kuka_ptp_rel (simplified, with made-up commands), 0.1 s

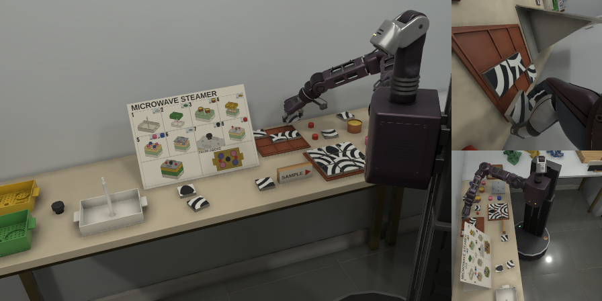R joints 31 96 -53 103 71 -28 -22, 434 -487 58, 20 -47 -86, 84 54 -10, 35, tips 13 6 105, 13 69 105, 5 38 52, -8 35 47, -18 35 43. Torso joints 620. Base. Camera 99 1070 853, 33 -80 -50, -94 -33 -8

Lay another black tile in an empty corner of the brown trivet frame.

PTP_REL {A1 0.17, A2 -1.10, A3 0.38, A4 -0.24, A5 -1.14, A6 -0.73, A7 0.56}
GRIP(19.4)
